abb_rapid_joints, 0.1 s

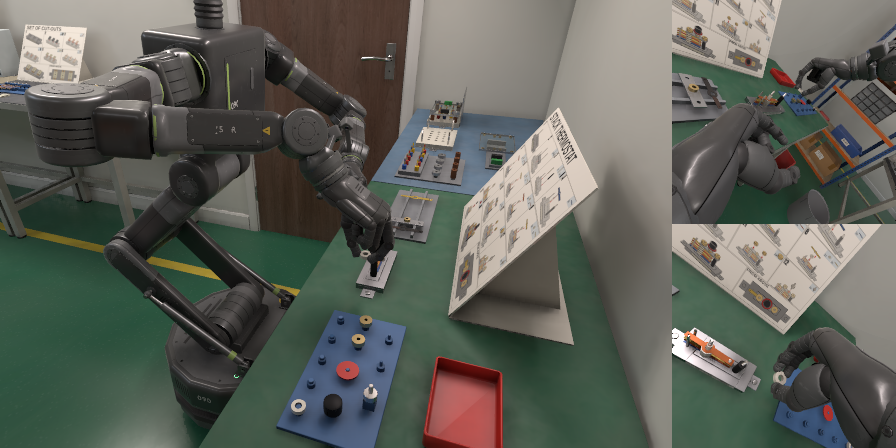R joints 105 75 -106 109 65 -55 44, 500 -375 95, 0 -1 -100, 100 -2 0, 12, tips 15 33 124, 24 60 125, 7 61 125, -10 42 60, -22 40 54. L joints 53 27 -81 104 76 -9 59, 367 -153 69, -42 -88 -21, -90 43 0, 19, tips 15 -23 125, 15 -71 125, 6 -44 74, -10 -40 66, -21 -39 60. Torso joints 253. Base. Camera 628 -962 491, -25 83 -50, 95 30 1
T_ROB_R: MoveAbsJ [104.5,75.2,-105.7,109.3,64.9,-54.9,44.1], vmax, fine, tool0;
T_ROB_R: g_MoveTo 12.4;
T_ROB_R: Set_thumb [15.2,33.1,124.4];
T_ROB_R: Set_index [23.6,60.2,125.2];
T_ROB_R: Set_middle [6.6,60.8,125.4];
T_ROB_R: Set_ring [-9.8,41.6,59.5];
T_ROB_R: Set_little [-21.6,40.0,54.1];
T_ROB_L: MoveAbsJ [53.3,27.1,-80.7,104.2,75.7,-8.9,59.3], vmax, fine, tool0;
T_ROB_L: g_MoveTo 19.4;
T_ROB_L: Set_thumb [14.7,-22.9,124.7];
T_ROB_L: Set_index [15.1,-70.8,125.3];
T_ROB_L: Set_middle [6.5,-43.8,74.4];
T_ROB_L: Set_ring [-9.7,-40.2,66.3];
T_ROB_L: Set_little [-21.5,-39.2,60.1];
Set_torso [253.4];
Set_base [0.0,0.0,0.0];

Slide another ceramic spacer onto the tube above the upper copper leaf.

T_ROB_R: MoveAbsJ [104.4,67.2,-105.6,113.4,59.9,-59.6,56.9], vmax, fine, tool0;
T_ROB_R: g_MoveTo 0.0;
T_ROB_R: Set_thumb [16.2,38.7,123.5];
T_ROB_R: Set_index [23.1,57.6,124.5];
T_ROB_R: Set_middle [6.4,58.4,124.5];
T_ROB_R: Set_ring [-9.8,41.7,59.3];
T_ROB_R: Set_little [-21.0,40.0,54.9];
T_ROB_L: MoveAbsJ [53.1,27.1,-80.4,104.4,75.3,-9.2,59.5], vmax, fine, tool0;
T_ROB_L: g_MoveTo 19.8;
T_ROB_L: Set_thumb [14.5,-22.9,124.7];
T_ROB_L: Set_index [14.4,-70.9,125.4];
T_ROB_L: Set_middle [6.4,-43.8,75.1];
T_ROB_L: Set_ring [-9.7,-40.9,65.9];
T_ROB_L: Set_little [-21.3,-39.2,60.4];
Set_base [-0.1,0.1,0.0];
